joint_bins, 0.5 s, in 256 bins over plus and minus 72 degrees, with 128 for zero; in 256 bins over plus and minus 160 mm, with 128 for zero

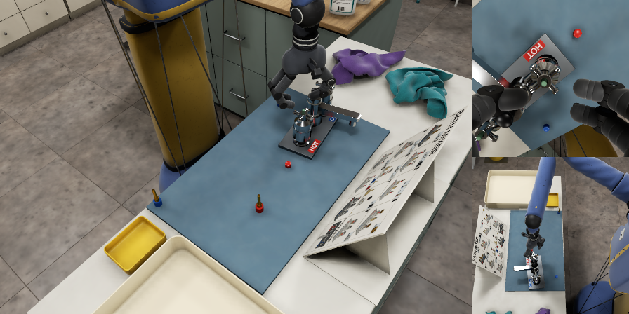R joints 106 22 -119 117 -63 4 -61, 639 -40 180, 0 0 -100, -46 -89 0, 46, tips 0 -35 159, 15 33 160, -15 34 160. Torso joints 855. Camera 1189 -670 885, -54 39 -74, 64 76 -7

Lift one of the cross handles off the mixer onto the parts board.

122 126 124 125 132 121 126 78 128 128 128 128 128 128 128 128 128 128
